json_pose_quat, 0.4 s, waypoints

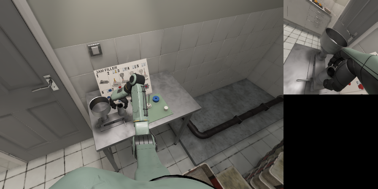R 362 537 139, 0 0 -100, -62 78 0, 49, tips 20 22 149, 31 90 150, 8 90 150, -13 49 79. Base. Head 45 48. Camera 86 55 853, 48 47 -74, 70 -71 0
{"arm": {"position": [0.362, 0.537, 0.139], "rotation": [0.001, 0.329, -0.944, 0.002], "gripper": 0.049, "thumb": [0.020, 0.022, 0.149], "index": [0.031, 0.090, 0.150], "middle": [0.008, 0.090, 0.150], "ring": [-0.013, 0.049, 0.079]}, "base": [0.000, 0.000, 0.000], "head": [0.779, 0.837]}

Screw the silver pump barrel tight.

{"arm": {"position": [0.362, 0.536, 0.140], "rotation": [0.003, 0.323, -0.946, -0.001], "gripper": 0.037, "thumb": [0.020, 0.028, 0.149], "index": [0.031, 0.083, 0.150], "middle": [0.008, 0.083, 0.150], "ring": [-0.014, 0.048, 0.079]}, "head": [0.777, 0.837]}
